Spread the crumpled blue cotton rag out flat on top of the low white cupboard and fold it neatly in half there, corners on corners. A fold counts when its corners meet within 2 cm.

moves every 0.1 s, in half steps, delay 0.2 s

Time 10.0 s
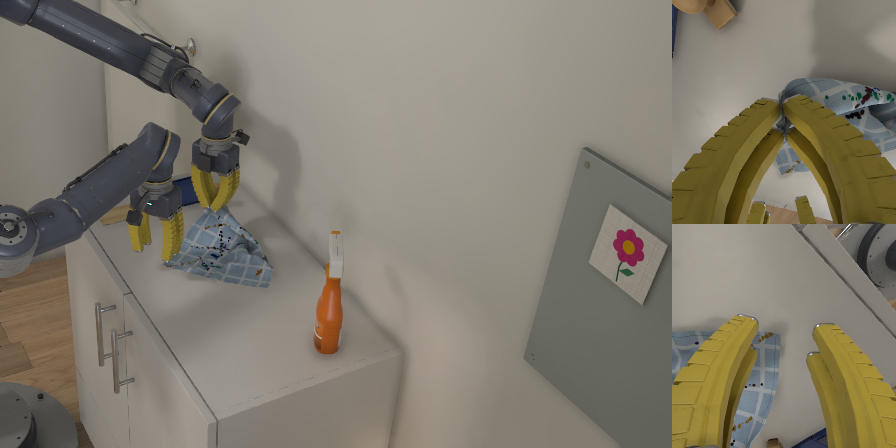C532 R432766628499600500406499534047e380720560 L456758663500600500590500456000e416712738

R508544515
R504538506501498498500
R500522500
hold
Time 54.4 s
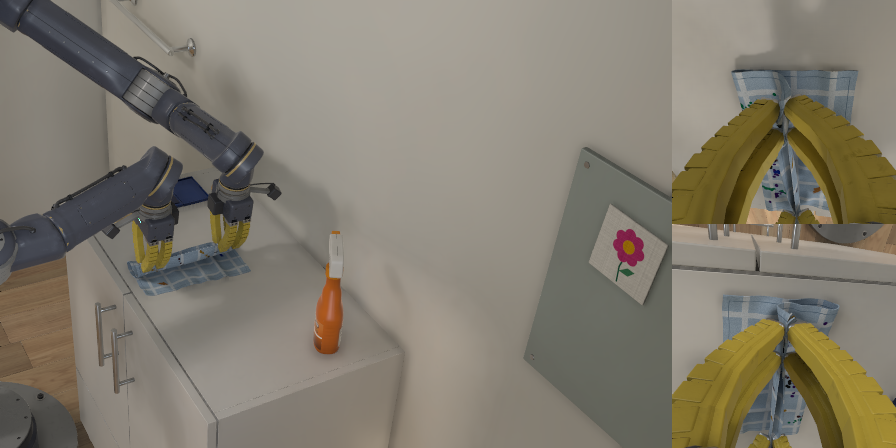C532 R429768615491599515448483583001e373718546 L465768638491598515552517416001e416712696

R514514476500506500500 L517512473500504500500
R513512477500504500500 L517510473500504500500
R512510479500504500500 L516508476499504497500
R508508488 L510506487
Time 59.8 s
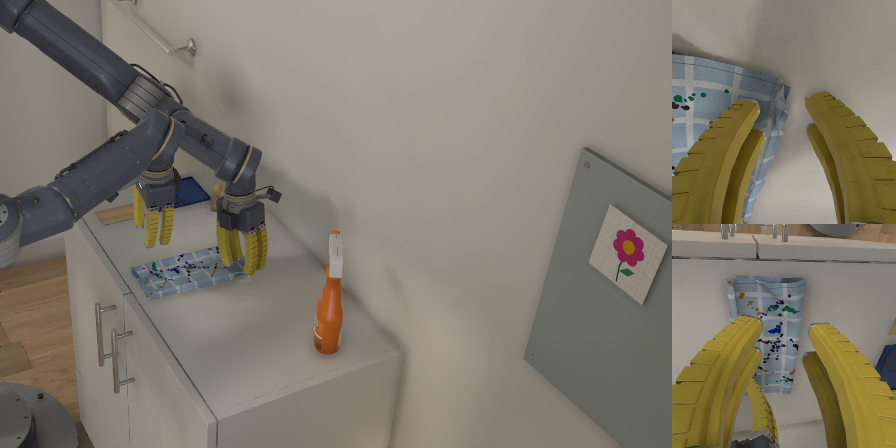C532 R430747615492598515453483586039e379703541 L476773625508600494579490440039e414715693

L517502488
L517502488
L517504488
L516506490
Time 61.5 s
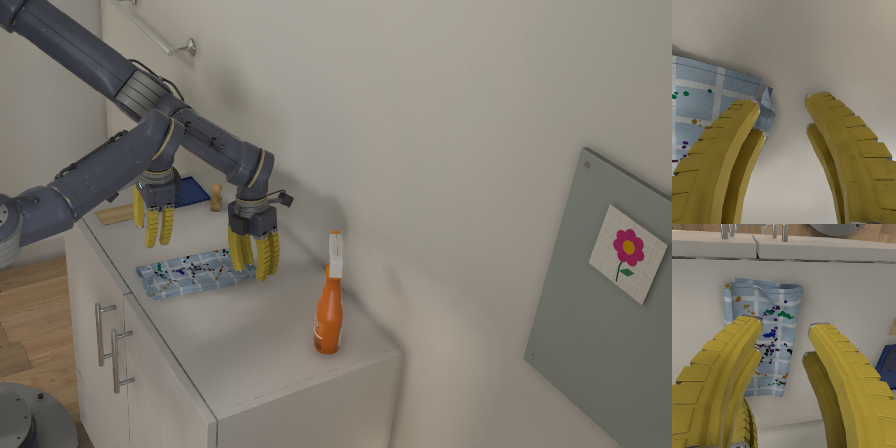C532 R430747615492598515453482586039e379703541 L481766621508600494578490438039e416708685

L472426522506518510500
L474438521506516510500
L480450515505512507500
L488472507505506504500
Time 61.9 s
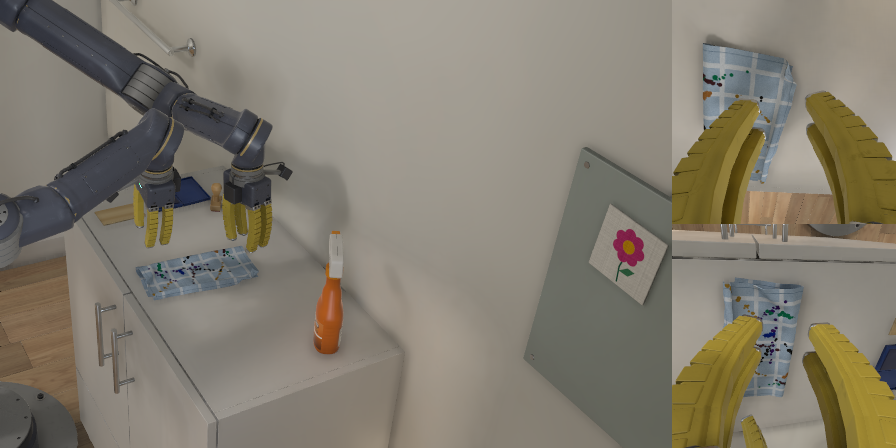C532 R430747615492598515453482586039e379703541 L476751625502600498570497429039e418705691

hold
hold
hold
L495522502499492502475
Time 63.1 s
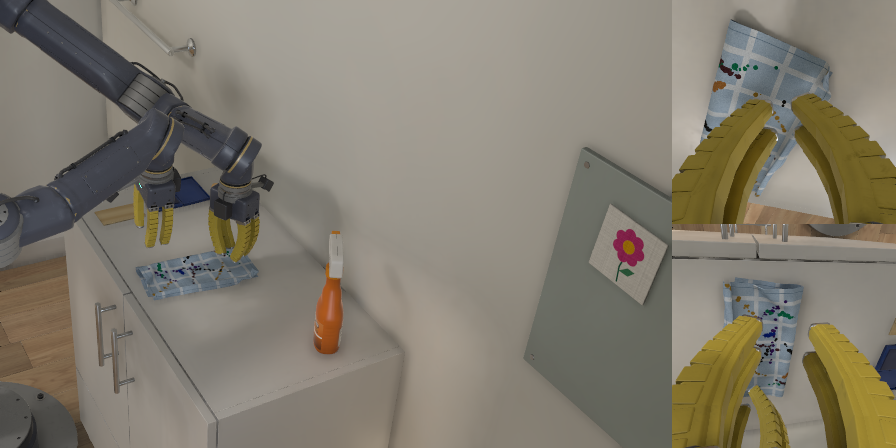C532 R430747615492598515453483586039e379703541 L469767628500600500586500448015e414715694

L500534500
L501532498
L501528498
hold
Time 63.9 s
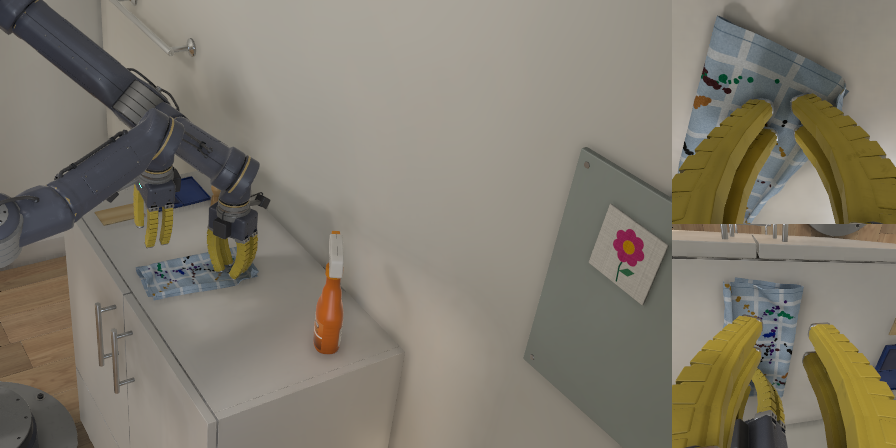C532 R430747615492598515453483586039e379703541 L469776627500600500587500450015e412717692

L512502494500500500540
L515502492500500500540
L515502492500500500540
L512502493500500500531
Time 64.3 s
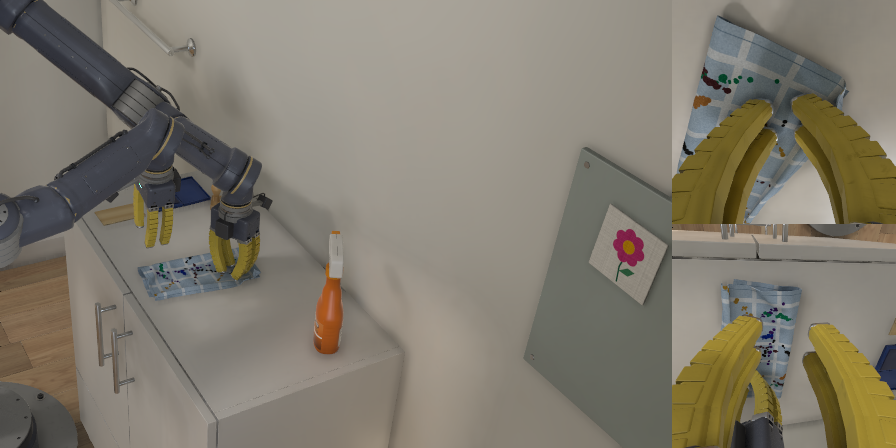C532 R430747615492598515453483586039e379703541 L471776626500600500587500450025e413716689

hold
L503504499
hold
L500506500
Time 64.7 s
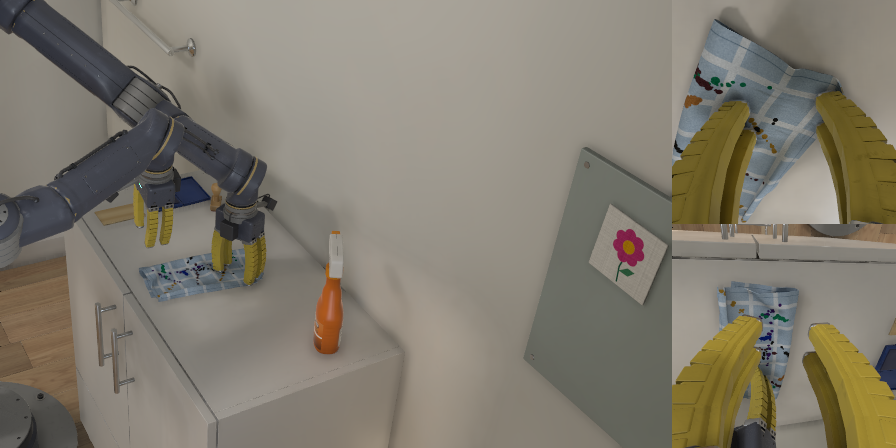C532 R430747615492598515453483586039e379703541 L473775625500600500587500450056e413714687

L500502500
L500486500
L500464500
L500440500500506500500
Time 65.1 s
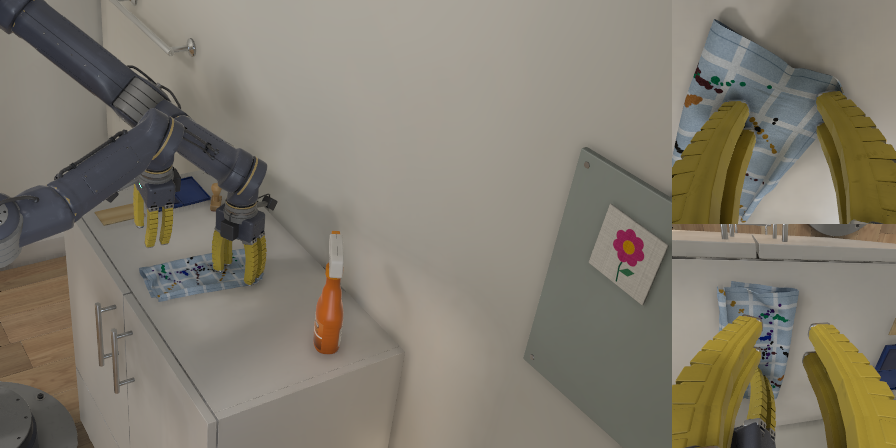C532 R430747615492598515453483586039e379703541 L473774625500600500587500450057e413713687

L504426500500512500500
L507420499500516500500
L507420499500518500500
L506430501500518500500
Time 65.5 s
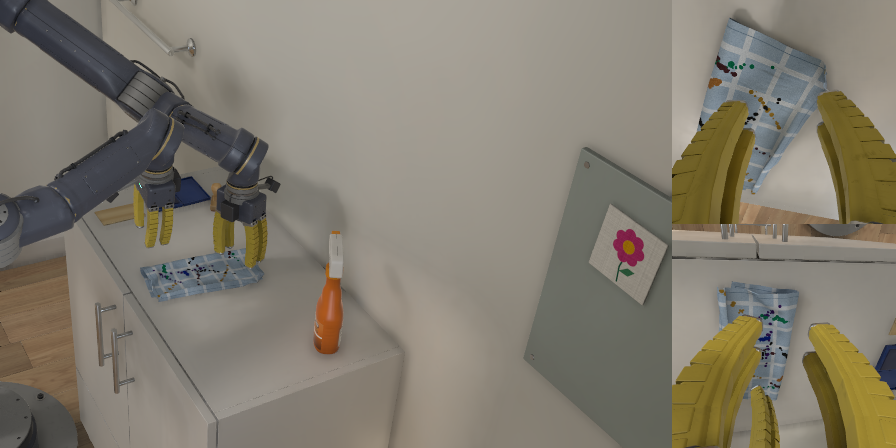C532 R430747615492598515453482586039e379703541 L474760625500600500583500444058e416709689

L506446501500514500500
L502470501
L500490500502502501500
hold
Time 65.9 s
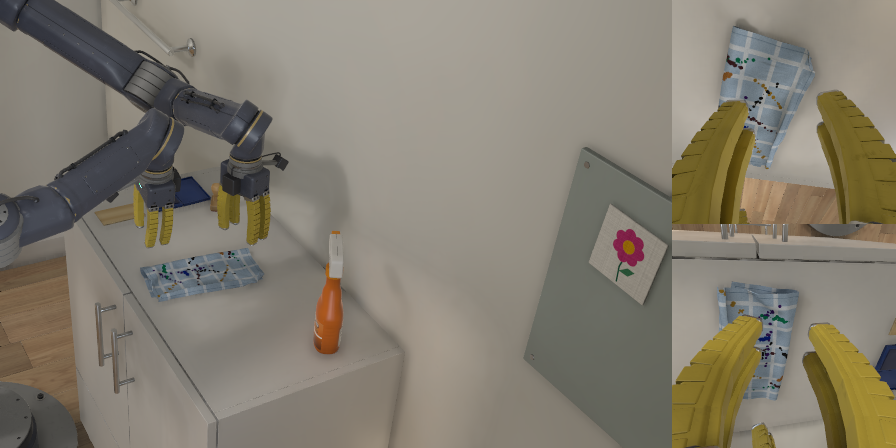C532 R430747615492598515453482586039e379703541 L475748625501600499577499436058e419704690

hold
R508518488496500498490e496516505
R518536476491500496500
R527550466490500493500
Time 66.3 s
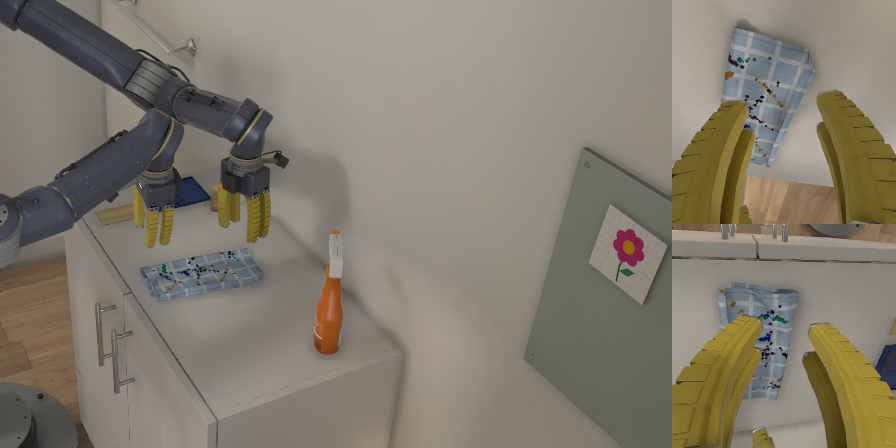C532 R431748614492599514453484587039e379704542 L475748625500600500576500436058e419703690

R531552462488500492500
R531554462486500491500
R531552464486500491500
R523546471490500493500
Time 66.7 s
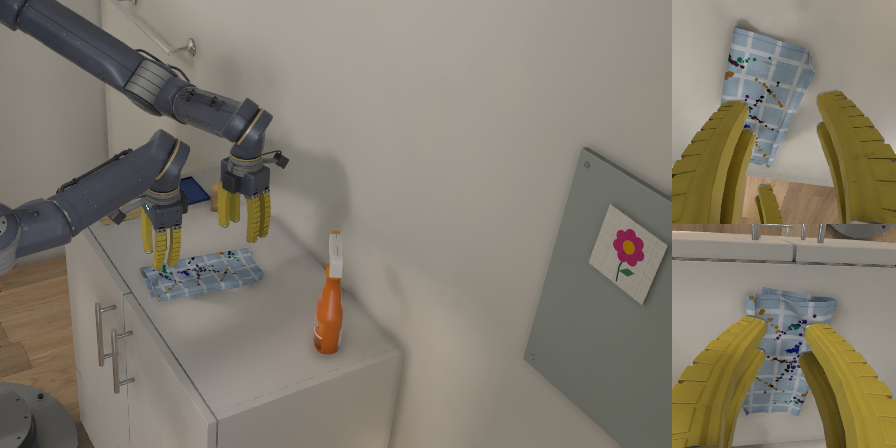C532 R437759606497600506452493588030e377709543 L475748625500600500577500436058e419703690

R517536479494500495500e490526511
R510532489
R504534495496500498500
R501534498
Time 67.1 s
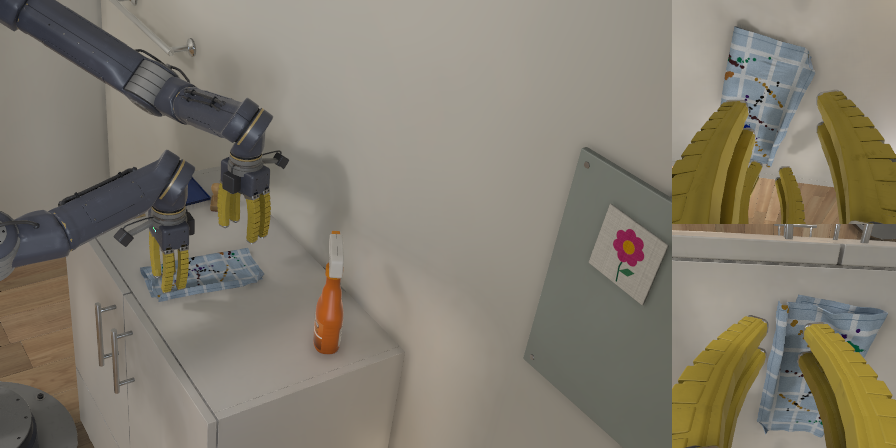C532 R441768601499600501452499588030e375715545 L475748625500600500577500436058e419703690

R500530500
R501518498
R500504500
hold
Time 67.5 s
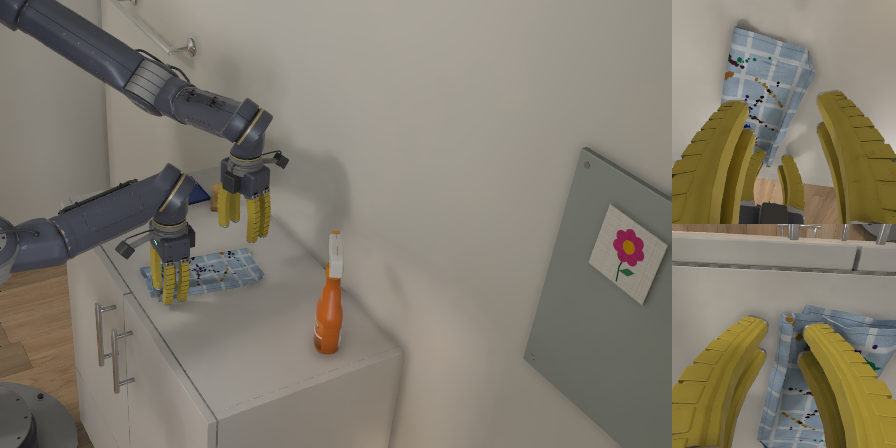C532 R441774601500600500452500588030e374718547 L475748625500600500577500436058e419703690

hold
R499502502500500500470
R498504504
R497506505
R497504505
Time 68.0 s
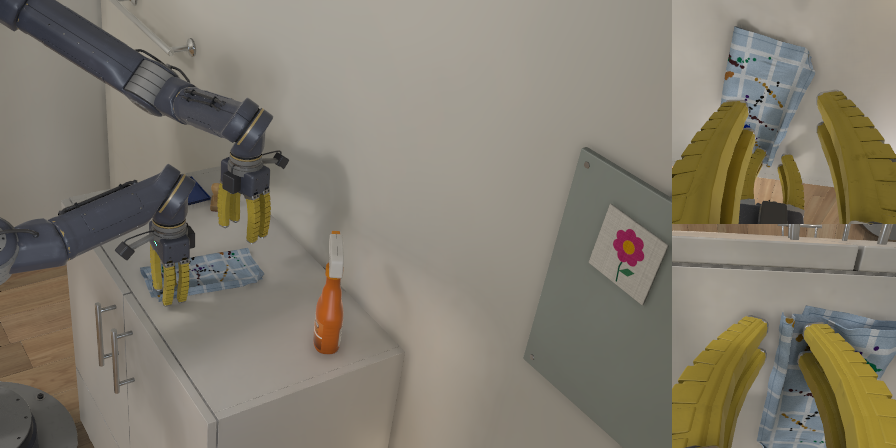C532 R441774601500600500452500588030e374718547 L475748625500600500577500436058e419703690

R497504505
R497504505
hold
hold
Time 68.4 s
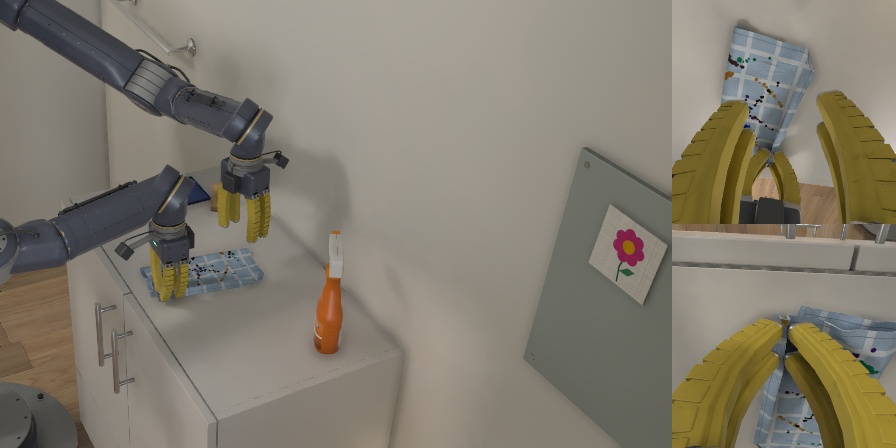C532 R440775602500600500452500588000e374719548 L475748625500600500577500436058e419703690

hold
R500498500
R496486503
R495472506
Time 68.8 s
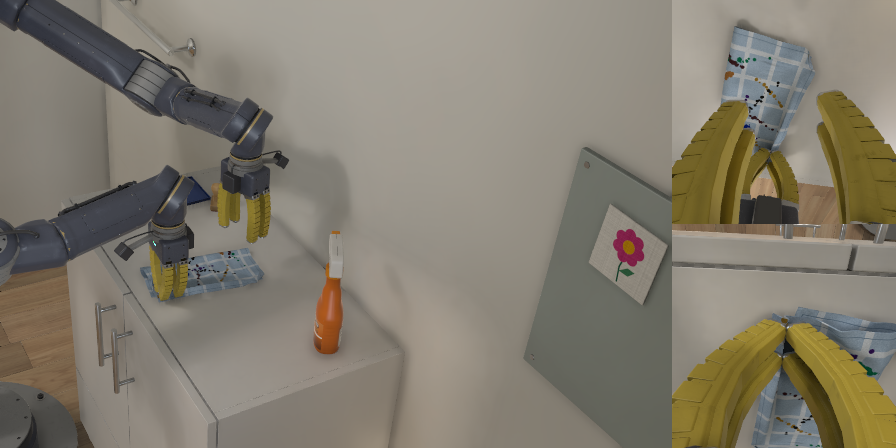C532 R440775603500600500452500588000e374719548 L475748625500600500577500436058e419703690

R491470514
R490478517
R491496514
R495516506
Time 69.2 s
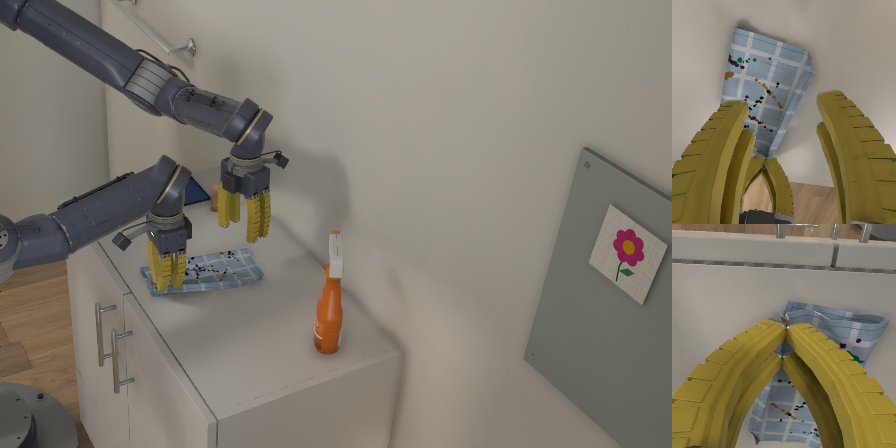C532 R438770605500600500452500588000e375716547 L475748625500600500577500436058e419703690

R499528497
R504526491
R503516493
hold
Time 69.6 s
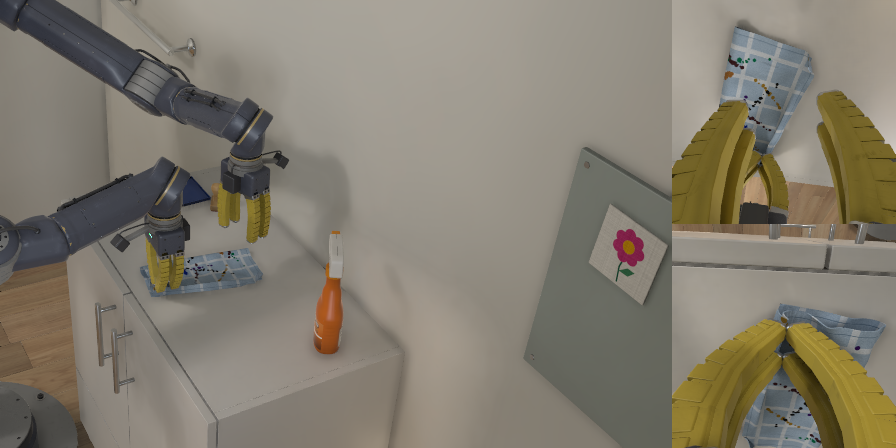C532 R438774605500600500452500588000e374718548 L475748625500600500577500436058e419703690

hold
hold
L498526499500494500460
L496554498500486500460
L494572499499482502460
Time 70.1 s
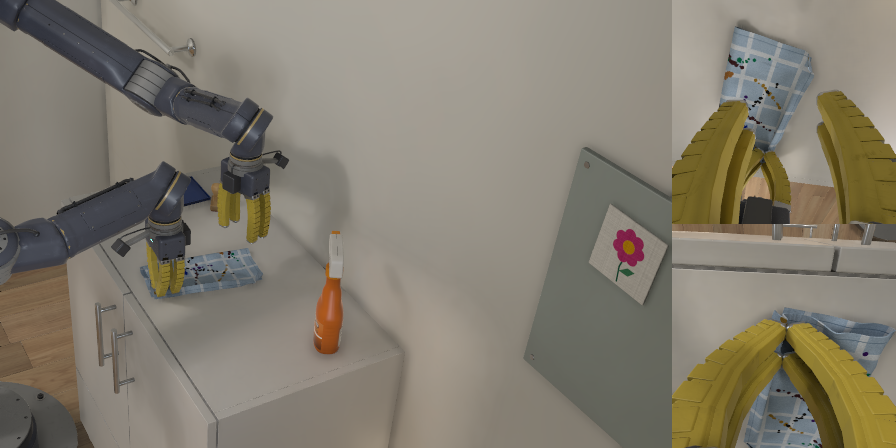C532 R438775605500600500452500588000e374718548 L475748625500600500577500436058e419704690

L495570497498482499500
L495564497498486499500
L496554498501488498466
L501546498
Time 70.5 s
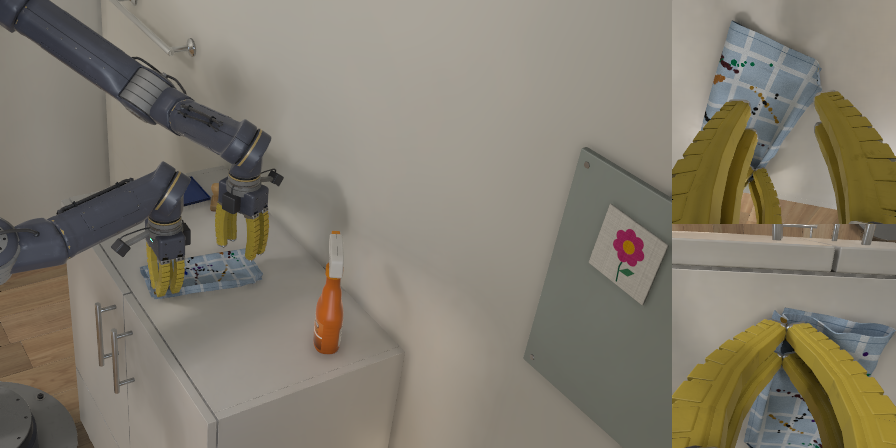C532 R438775605500600500452500588000e374718548 L473763625500600500584500446042e415710688

L503542499
L504536497
L504532497
L501518498
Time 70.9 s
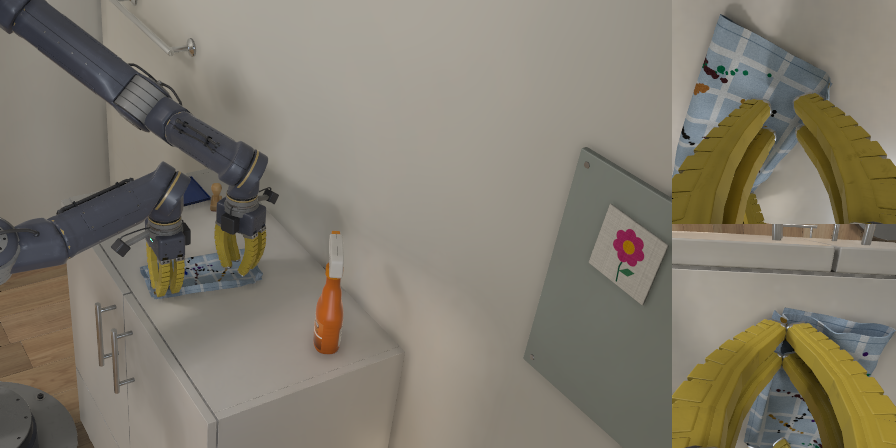C532 R438775605500600500452500588000e374718548 L474773625500600500586500449015e413712686

L500506500
hold
hold
L499502502500498500540
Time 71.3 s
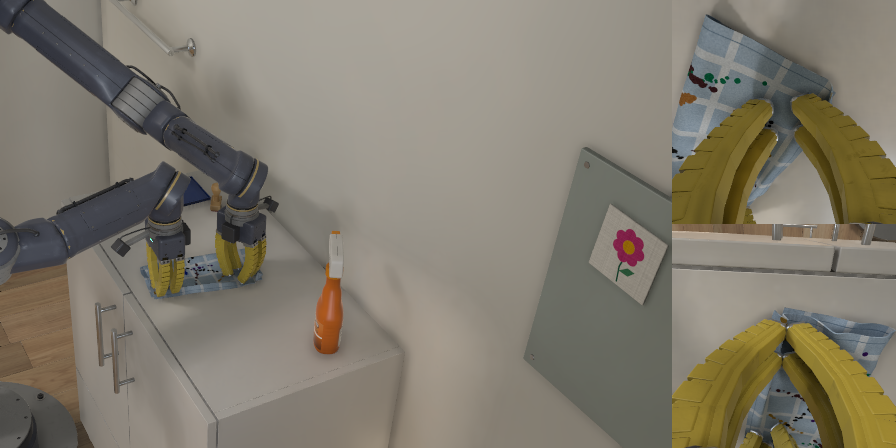C532 R438775605500600500452500588000e374718548 L474776624500600500586500449015e413713685

L500502500500498500540
L500502500499500502540
L500502500499500502540
L499502502500500500540
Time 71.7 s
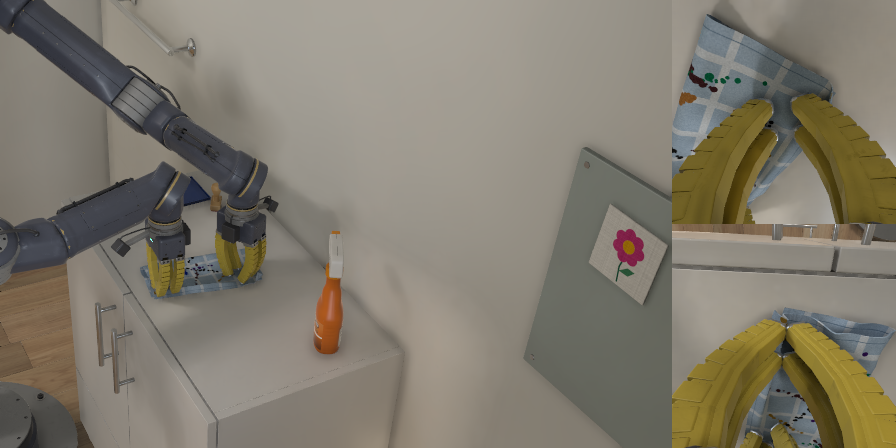C532 R438775605500600500452500588000e374718548 L474776624500600500587500450015e413713685

L499502502500500500540
L499504502500500500540
L499506502500500500528
hold
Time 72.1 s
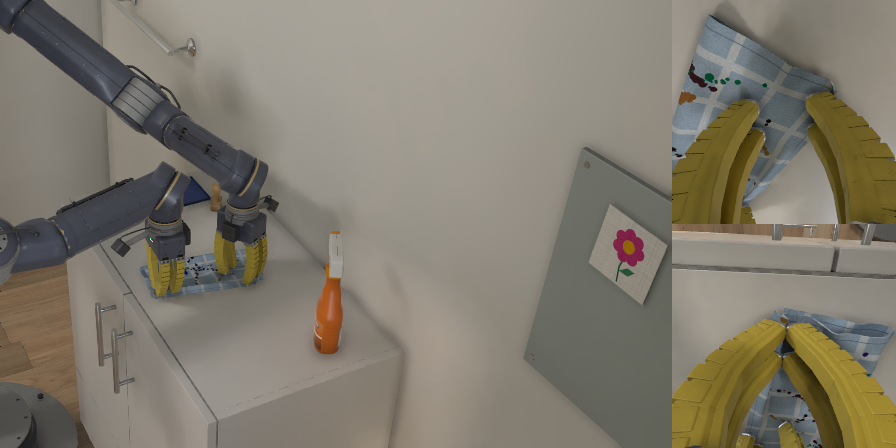C532 R438775605500600500452500588000e374718548 L474775624500600500587500450053e413713685

hold
hold
hold
hold
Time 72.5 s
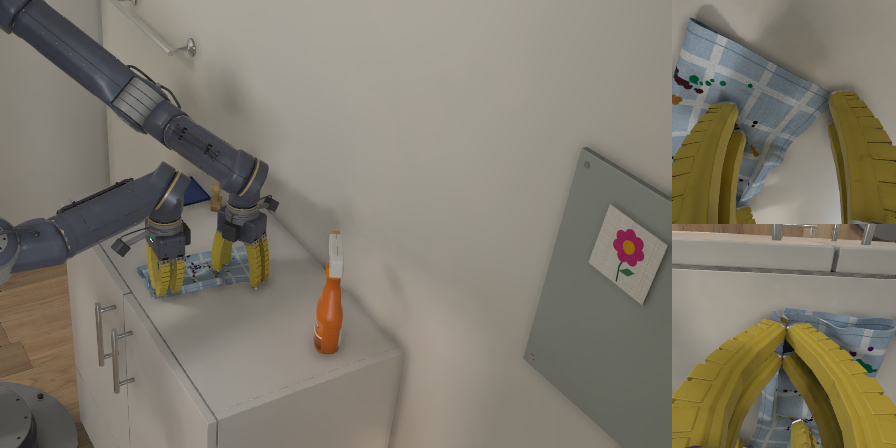C532 R438775605500600500452500588000e374718548 L474775624500600500586500450076e413712685

hold
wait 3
L498506499
hold
hold
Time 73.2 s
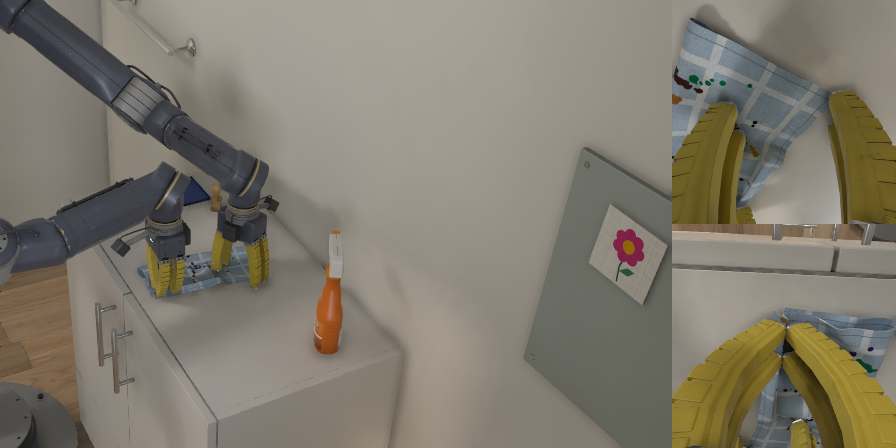C532 R438775605500600500452500588000e374718548 L474775624500600500586500450076e413712685

R501500498500500500540
R501498498500500500540
R500496500500500500540e497504501
R500494500500500500540
R500492500500500500540
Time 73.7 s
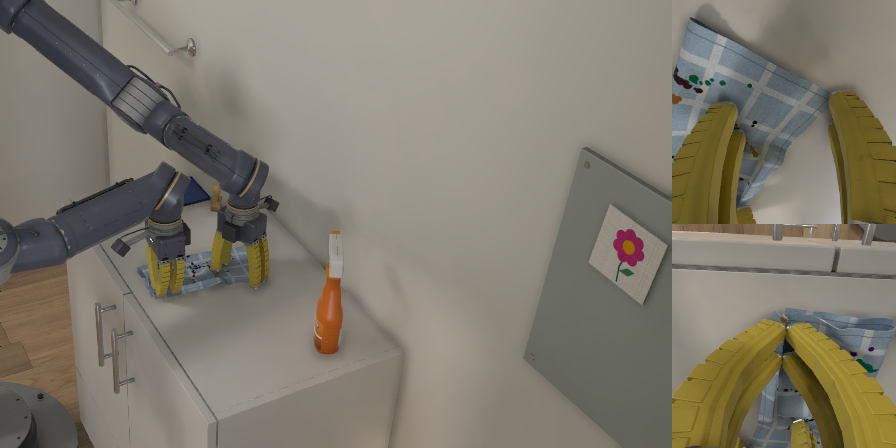C532 R438774605500600500452500588000e374719548 L474775624500600500586500450076e413712685

R502486501500500500532 L499504502
R500474500 L499486502
R501462498 L500462500
R500448496500502500500 L501436498500504500500
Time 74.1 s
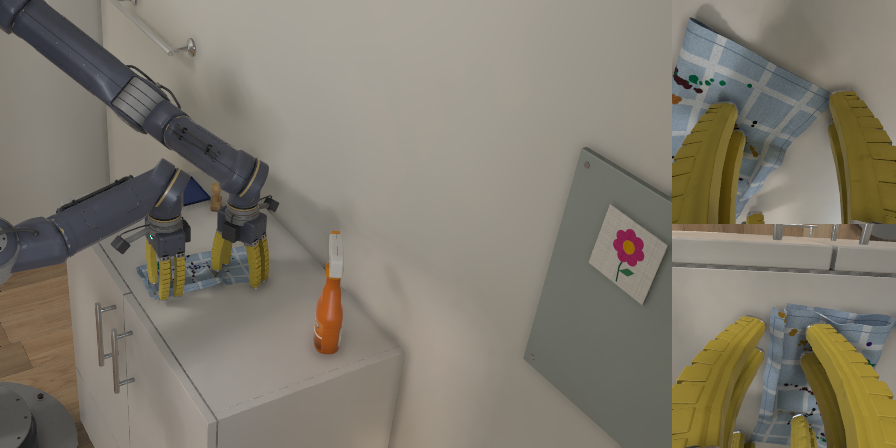C532 R438772605500600500452500588047e374717547 L474775624500600500586500450076e413712686

R500438496500506500500 L501422498500510500500
R499434493500510500500 L503418499500516500500
R499434493502512501500e513456482 L504420500500520500500
R498442490501510503500e510460483 L505430498500518500500
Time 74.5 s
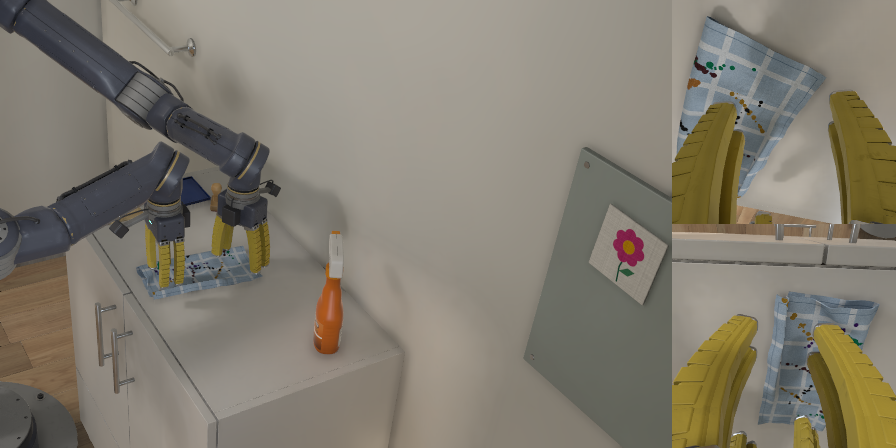C532 R438760604501600500455501589047e377708543 L474761624500600500584499446076e416708688

R499454493499508502500e510466487 L503446499502514501500
R500474496 L501470498501508503500
hold
hold
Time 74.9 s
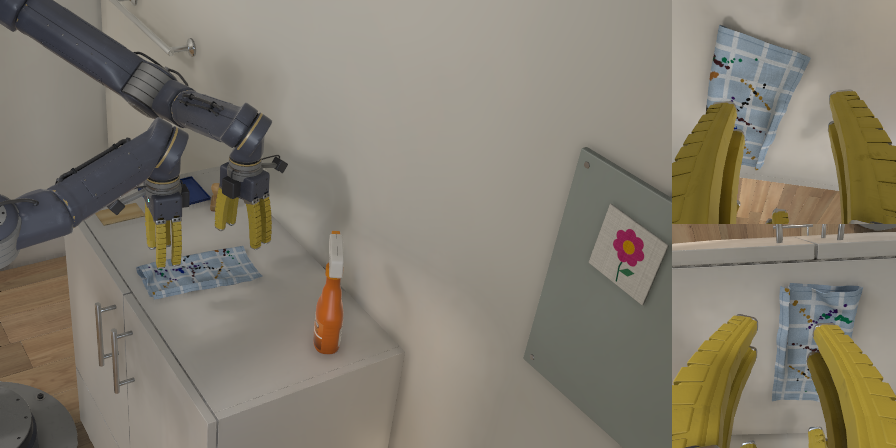C532 R438749602500600500461500592047e379701540 L475748624501600500577500436076e419703688

hold
hold
hold
hold
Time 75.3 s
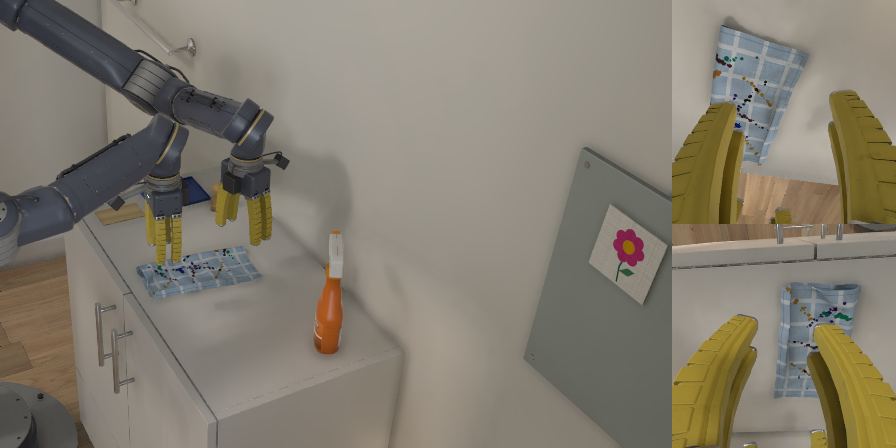C532 R438749602500600500461500592047e379701540 L475748624500600500576500436076e419703688

hold
hold
hold
hold
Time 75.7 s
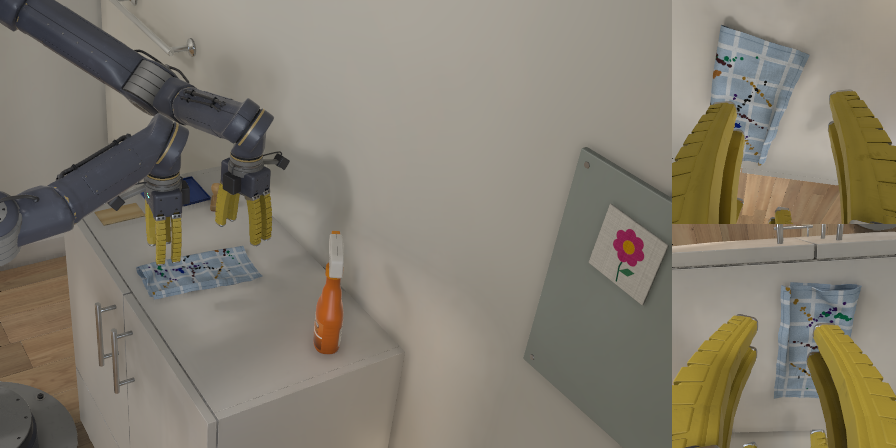C532 R438749602500600500461500592047e379701540 L475748624500600500576500436076e419703688

hold
hold
hold
hold
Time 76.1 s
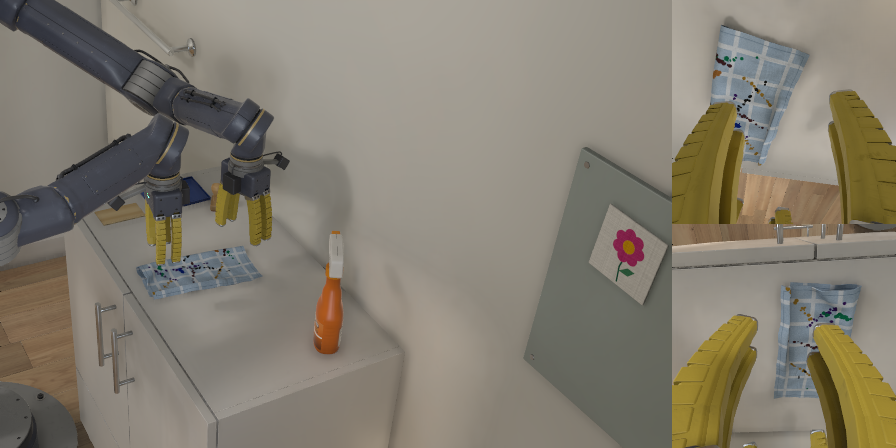C532 R438749602500600500461500592047e379701540 L475748624500600500576500436076e419703688

done
